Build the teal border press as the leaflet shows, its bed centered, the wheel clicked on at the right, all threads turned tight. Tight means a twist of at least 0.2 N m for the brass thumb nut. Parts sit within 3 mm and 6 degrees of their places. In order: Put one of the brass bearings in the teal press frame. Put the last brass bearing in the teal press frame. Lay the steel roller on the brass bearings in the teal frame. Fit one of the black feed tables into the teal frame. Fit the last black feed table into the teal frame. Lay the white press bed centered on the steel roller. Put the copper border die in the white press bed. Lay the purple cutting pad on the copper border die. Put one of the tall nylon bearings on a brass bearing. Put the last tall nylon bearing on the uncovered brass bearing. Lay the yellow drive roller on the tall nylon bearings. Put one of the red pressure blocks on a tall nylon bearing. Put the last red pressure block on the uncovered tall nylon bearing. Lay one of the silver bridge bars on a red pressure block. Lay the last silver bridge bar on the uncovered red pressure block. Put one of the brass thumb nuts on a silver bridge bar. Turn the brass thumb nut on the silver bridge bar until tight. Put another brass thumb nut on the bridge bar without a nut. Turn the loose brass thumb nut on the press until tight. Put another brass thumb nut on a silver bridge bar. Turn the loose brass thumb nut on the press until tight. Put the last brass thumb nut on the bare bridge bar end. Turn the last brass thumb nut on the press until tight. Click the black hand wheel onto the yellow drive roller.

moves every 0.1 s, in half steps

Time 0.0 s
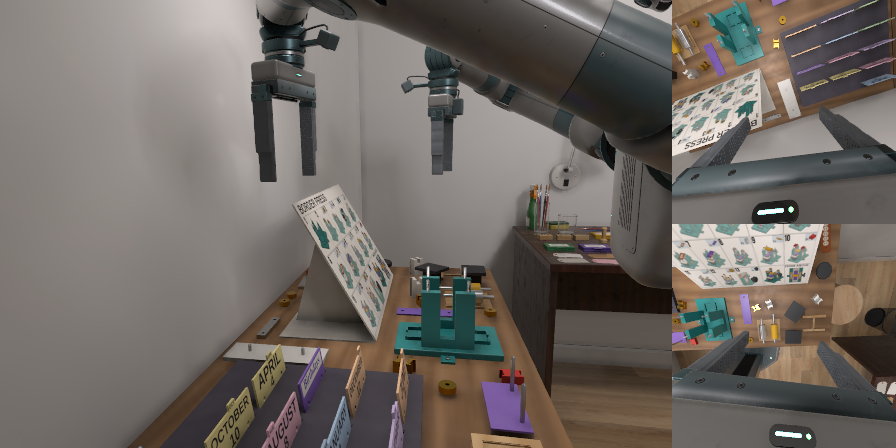C510 R561518510500600500539500592128e624465565 L478513429500600500461500408128e503458348

R501498498 L501498498
R499508494500504500500
R495524487500512500500
R489548478500524500500
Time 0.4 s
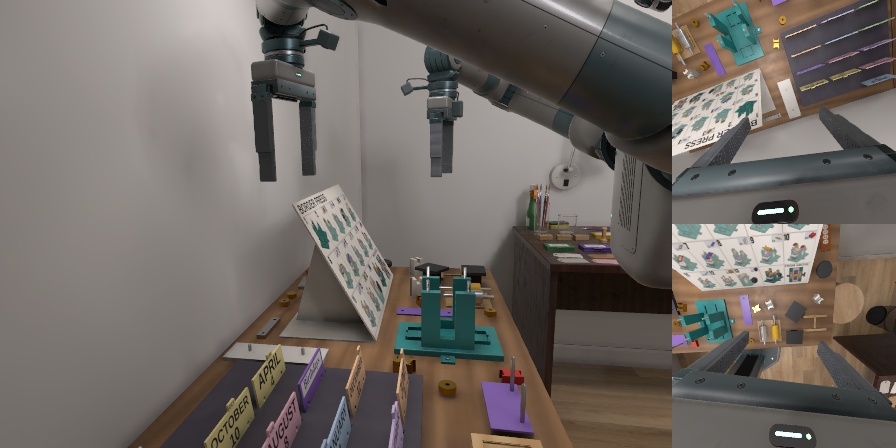C510 R561519509500600500541500591128e623465565 L478513429500600499461500408128e503458349

R482572466500536500460
R477590457500546500460e450518492
R473604452500552500460e439522489
R470612449500556500460e432526486
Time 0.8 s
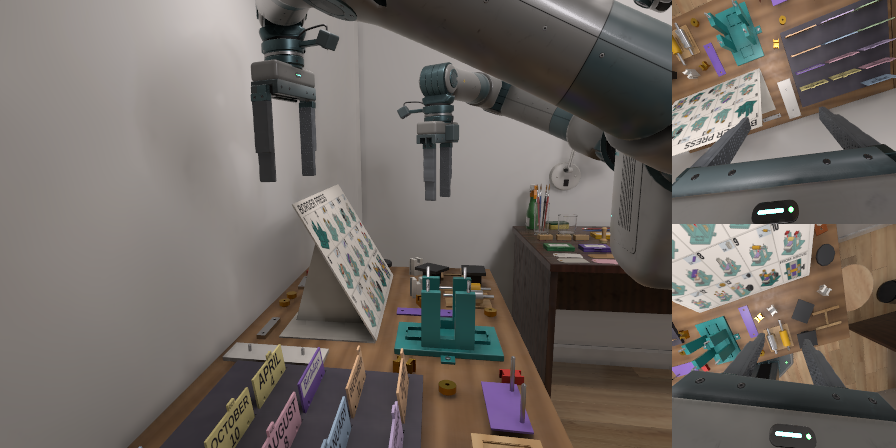C510 R556535502501600500564500577056e616468564 L478513429500600499461500408128e503459349

R469616447499558502460e427530483
R469616447500558503500
R471616448500558503500
R471616448499558502500
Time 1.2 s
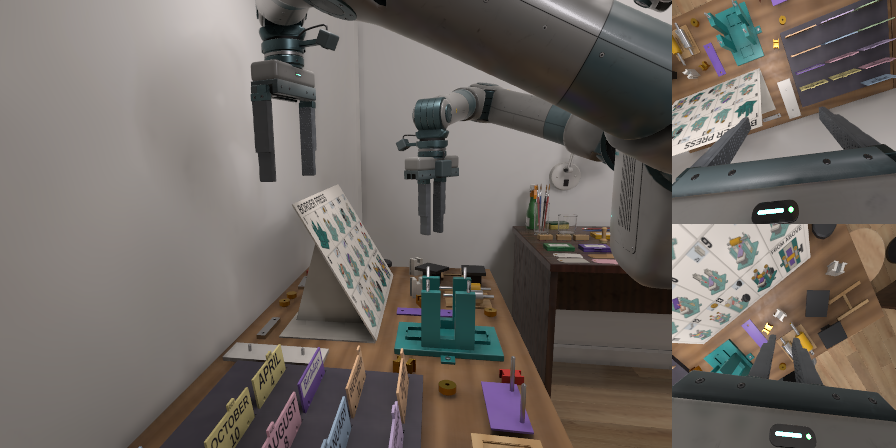C510 R551555494500600500585499552030e603473561 L478513429500600499461500408128e503458349

R471616448499558502500e419554473
R471610451499554502500e423554471
R473602454499550502500e426552466
R481586465499540502500
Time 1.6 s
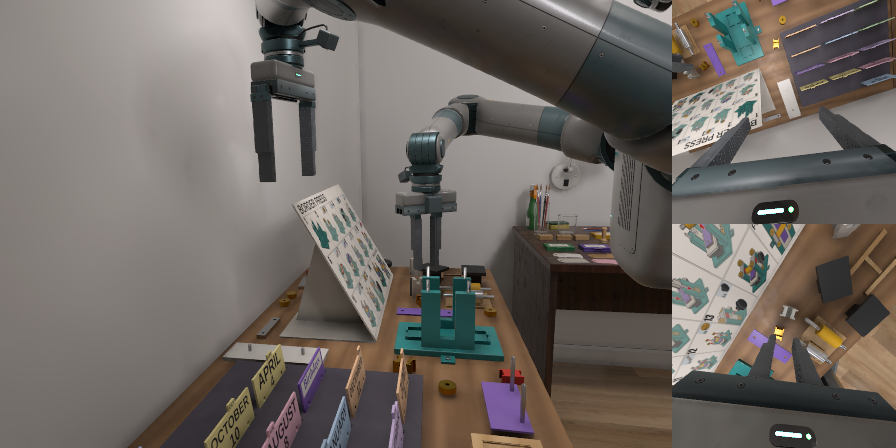C510 R546573486501600500597499524030e590481556 L478513429500600499461500408128e503458349

R487568476499526502500 L504498498
R494544488
R499522494
R502508497500502500500
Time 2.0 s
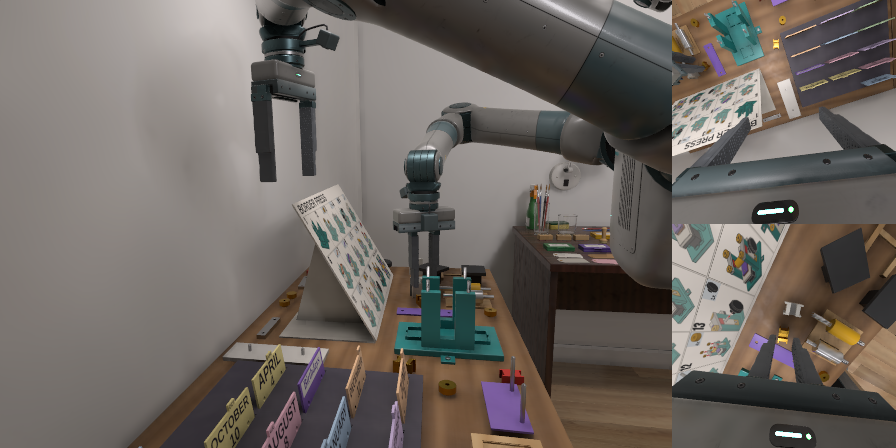C510 R545580484500600500599500516030e586486554 L478513429500600499461500408128e503458348

hold
hold
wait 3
R503496500
hold
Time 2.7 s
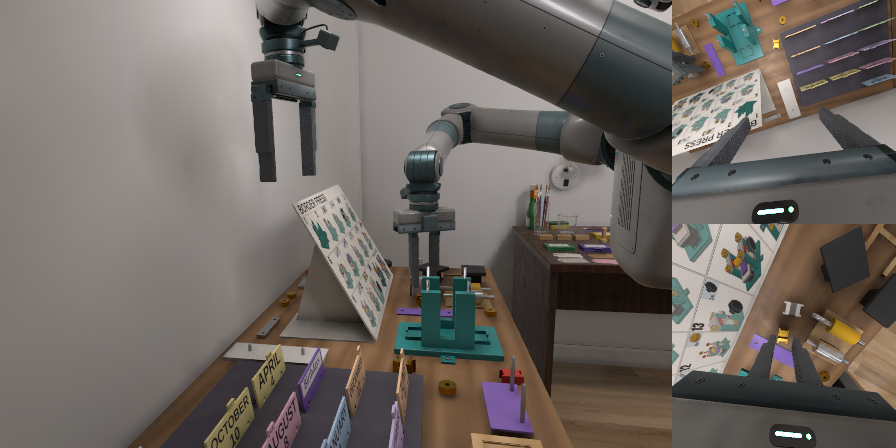C510 R545580484500600500599500516030e585487554 L478513429500600500461500408128e503458348

hold
hold
R503500500
R500510500
R499522502502498501500
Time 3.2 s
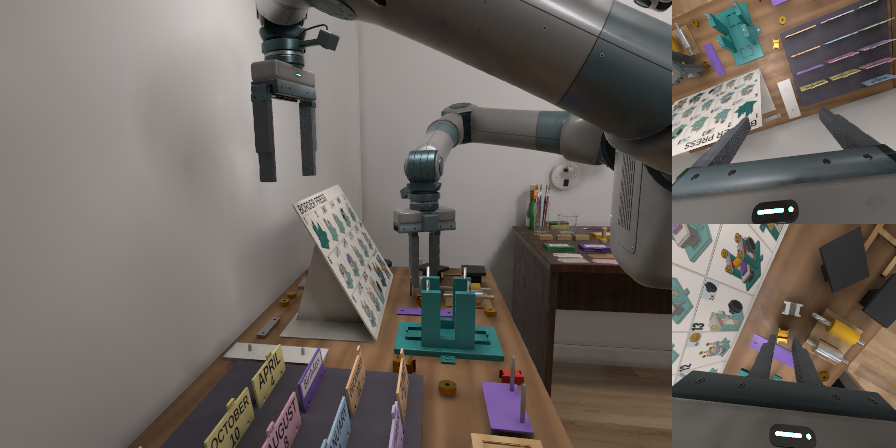C510 R545580484500600500599500516030e585487554 L478513429500600500461500408128e503458348

R499536502
R499542502
R500542500
R500534500
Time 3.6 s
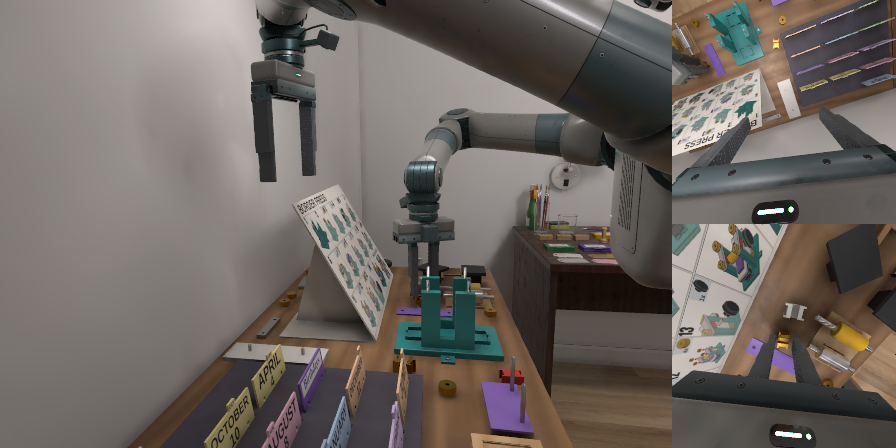C510 R545586485500600500599500517030e584491554 L478513429500600500461500408128e503458348

R501522498
hold
hold
hold
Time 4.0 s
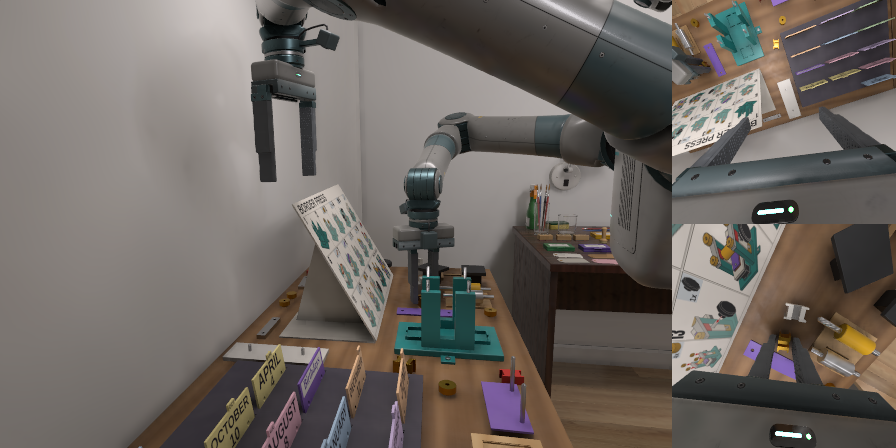C510 R544590484500600500599500516030e584493554 L478513429500600500461500408128e503458348

R503498500500500500469
hold
hold
hold
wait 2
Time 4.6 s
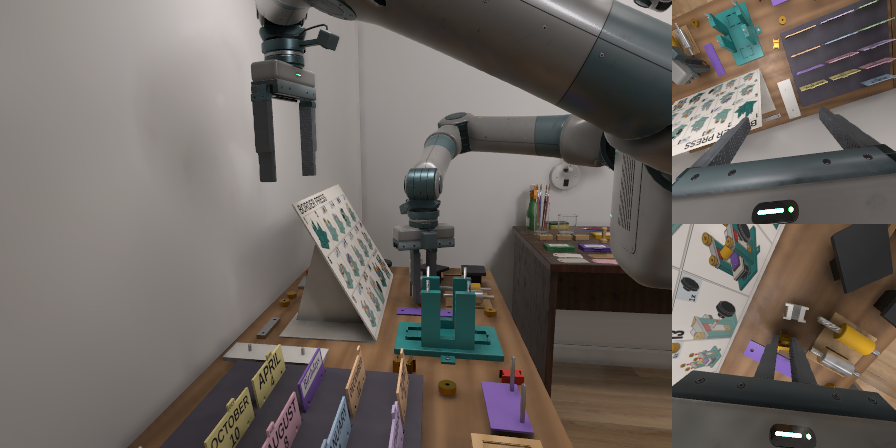C510 R545590485500600500599500516020e584493554 L478513429500600500461500408128e503458348

R501478498499498502500
R502454494499496502500e504468498
R502424480500482500500
R505402462500466500500
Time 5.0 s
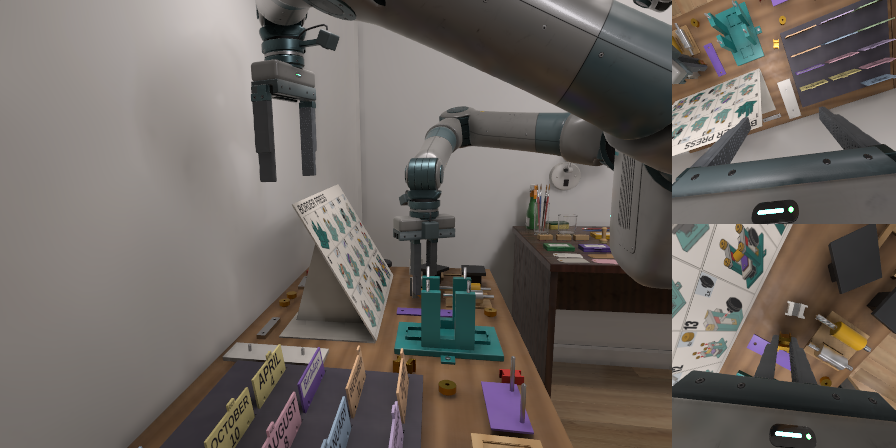C510 R545582483499600500598501522020e584489554 L478513429500600499461500408128e503458348

R508398432500440500500
R511402408500420500500
R514410390501404498500e437440429
R515416381501396498500e431442417
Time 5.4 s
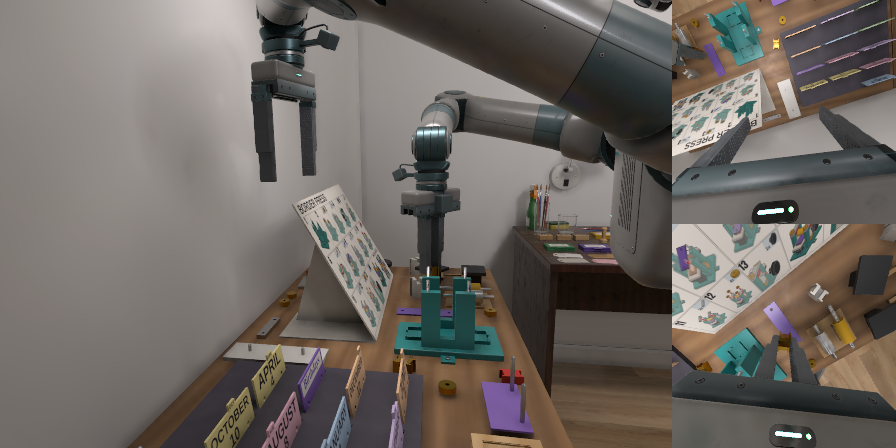C510 R546568471499600500583501556020e578479546 L478513429500600499461500408128e503458348

R515420381500396500500e435450415
R513428387500400500500e440460419
R512450403498414499500e448480432
R510478424498432499500e456496445
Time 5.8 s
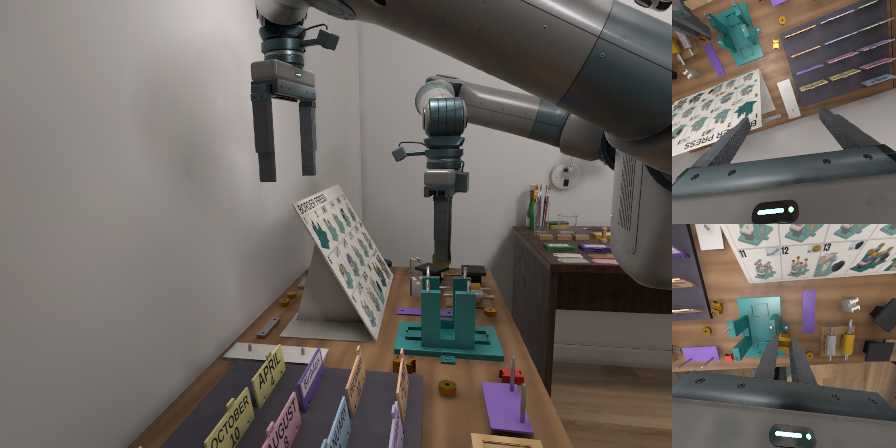C510 R548556451500600500535500594020e568471532 L478513429500600500461500408128e503458348

R507510451498456499500
R506528475500476500500
R504526488
R503516495499496502500
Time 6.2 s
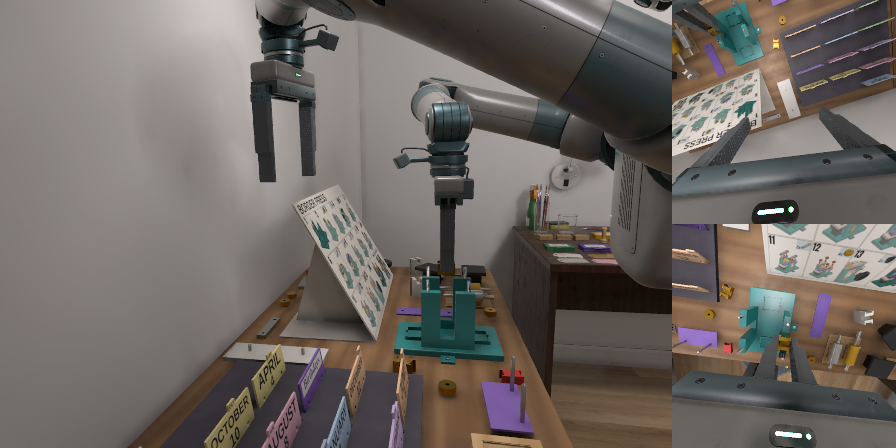C510 R548560446500600500521500598020e563473527 L478513429500600500461500408128e503458348

R503504500
hold
hold
hold
R504504501
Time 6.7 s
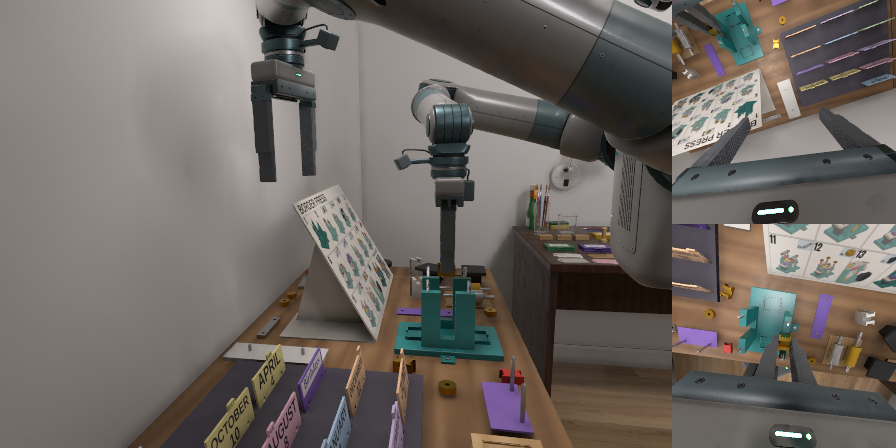C510 R548560446500600500521500598020e563474527 L478513429500600500461500408128e503458348

R503508502
R503510502
R503510502
hold
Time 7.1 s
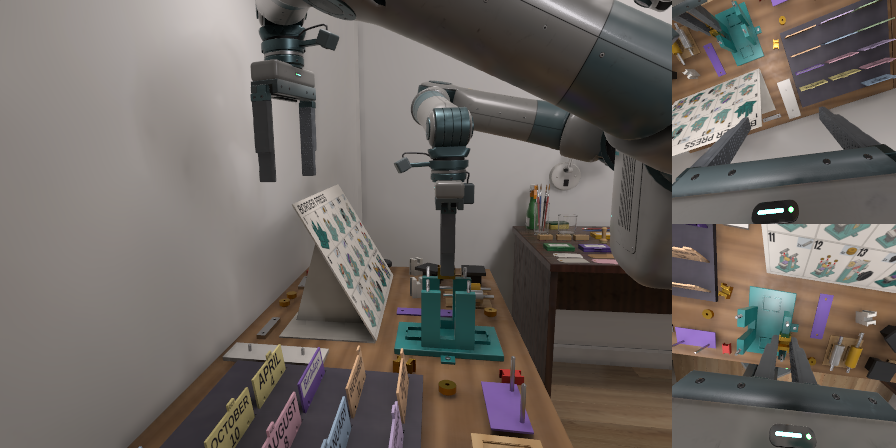C510 R548562446500600500521500598020e563475528 L478513429500600500461500408128e503458348

R503502500
hold
hold
R503518500
R503538500
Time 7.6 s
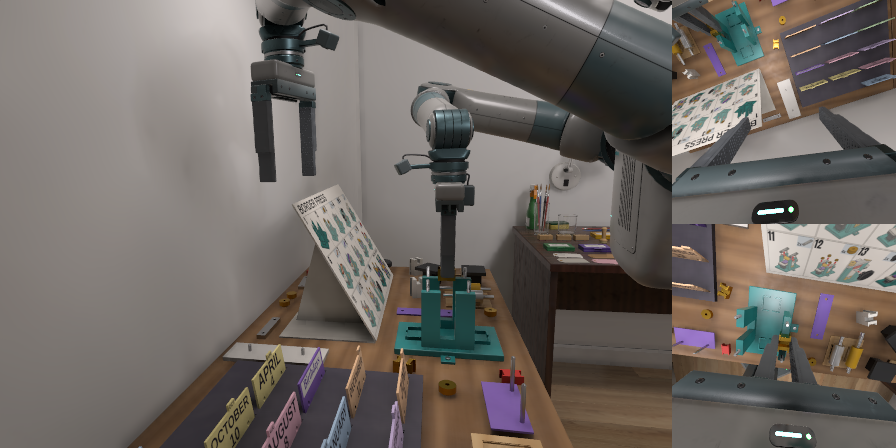C510 R548563446500600500521500598020e562476528 L478513429500600500461500408128e503458348

R503562500
R503574500e485550497
R503576500500500497500
R503572500
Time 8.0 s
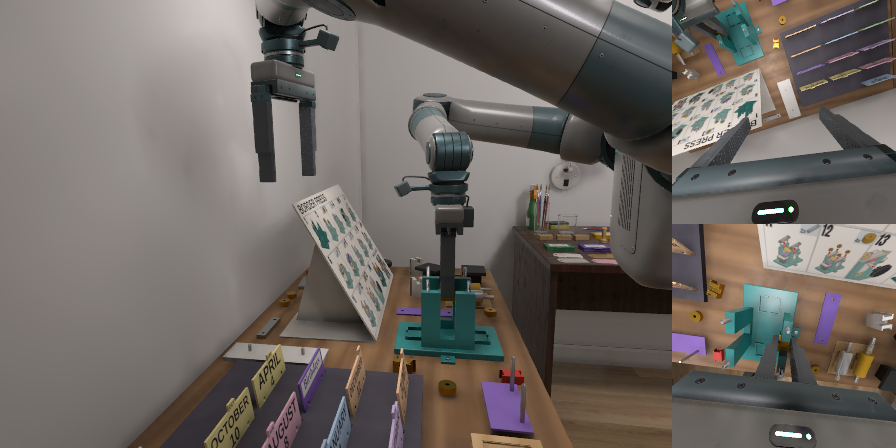C510 R548574446500600500521500598020e560483527 L478513429500600500461500408128e503458348

R503556500500500500500
R503540500
R503520500
hold
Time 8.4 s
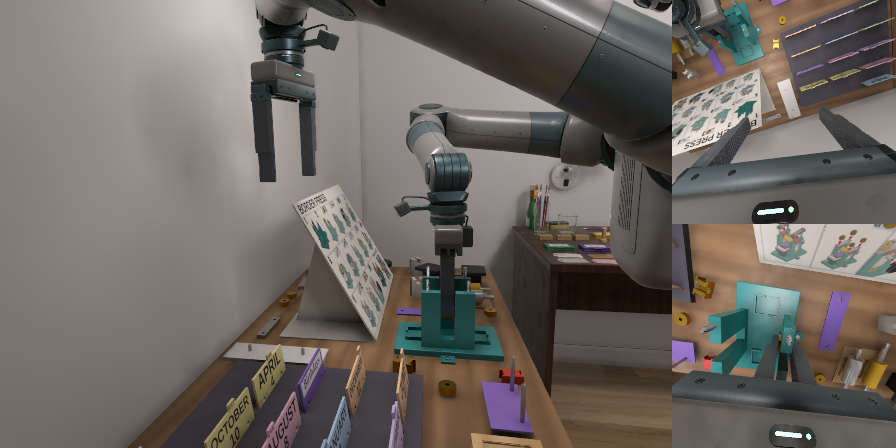C510 R548582446500600500521500598020e558489527 L478513429500600500461500408128e503458348

R503502500
hold
hold
hold
R503498500500500500510
